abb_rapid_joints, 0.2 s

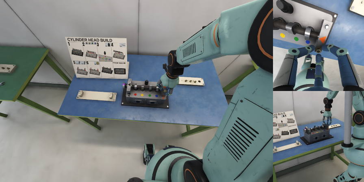R joints -9 16 123 -2 34 115, 377 64 160, -1 0 -100, -24 -97 1, 24, tips 0 -20 146, 18 10 146, -17 10 147. Torso joints 283. Base. Camera 38 214 736, 49 3 -87, 7 -100 0
MoveAbsJ [-9.3,16.2,122.6,-2.2,34.4,115.1], vmax, fine, tool0;
g_MoveTo 23.9;
Set_thumb [0.0,-19.9,146.3];
Set_index [17.5,9.6,146.3];
Set_middle [-17.1,10.3,146.6];
Set_torso [283.0];
Set_base [0.0,0.0,0.0];

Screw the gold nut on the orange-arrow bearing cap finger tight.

MoveAbsJ [-9.4,16.3,122.6,-2.5,34.4,114.2], vmax, fine, tool0;
g_MoveTo 24.3;
Set_thumb [0.0,-20.0,146.3];
Set_index [18.5,9.4,146.1];
Set_middle [-17.2,10.3,146.6];
